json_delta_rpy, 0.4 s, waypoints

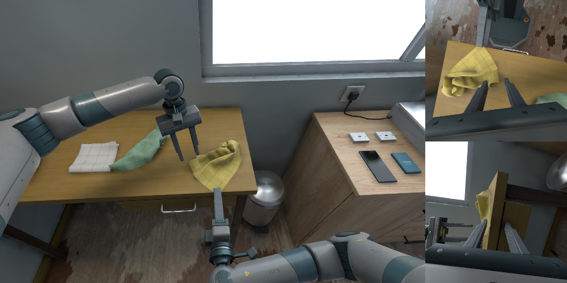R 455 -36 825, 99 0 -17, -17 0 -99, 52. L 581 56 912, -18 -14 -97, -35 93 -7, 47. Base. Head -3 49. Camera 133 -4 1488, 66 -3 -75, -5 -100 0

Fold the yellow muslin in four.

{"right": {"position": {"x": 8.2, "y": 0.1, "z": -8.6}, "rotation": {"roll": 0.0, "pitch": 0.0, "yaw": 0.2}}, "left": {"position": {"x": 0.1, "y": 0.0, "z": -0.1}}, "base": {"forward": 0.1, "left": -0.7, "turn_left": 0.0}}
